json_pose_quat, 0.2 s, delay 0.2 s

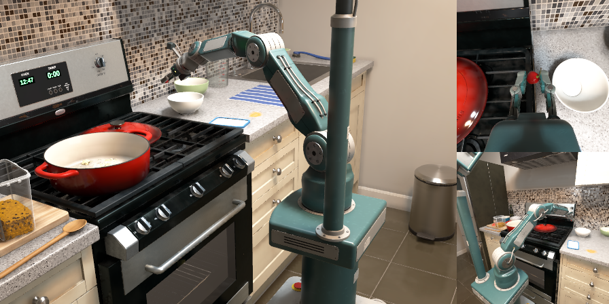R 773 -224 180, 82 -1 -57, -1 -100 0, 20. Base. Camera -473 1304 636, 50 -79 -36, -85 -53 -3
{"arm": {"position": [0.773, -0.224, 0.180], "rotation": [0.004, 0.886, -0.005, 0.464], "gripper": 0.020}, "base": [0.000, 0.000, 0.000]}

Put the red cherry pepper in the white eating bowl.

{"arm": {"position": [0.773, -0.225, 0.179], "gripper": 0.017}, "base": [0.020, -0.081, 0.002]}
